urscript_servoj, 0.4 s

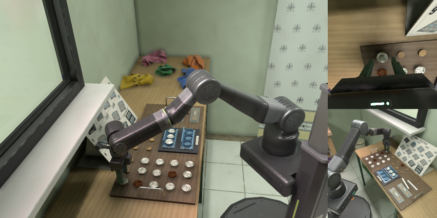R joints -82 68 41 0 71 27, 229 690 55, 0 0 -100, 82 -57 0, 52. Torso joints 434. Base. Camera -664 884 938, 77 -35 -53, -44 -90 -5
servoj([-1.4229, 1.1816, 0.7161, -0.0022, 1.2385, 0.4639])
rq_move(135)
set_torso([0.434])
set_base([0.000, 0.000, 0.0000])

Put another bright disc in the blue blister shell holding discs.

servoj([-1.4221, 1.2013, 0.7189, -0.0021, 1.2159, 0.4631])
set_base([0.000, 0.000, -0.0003])
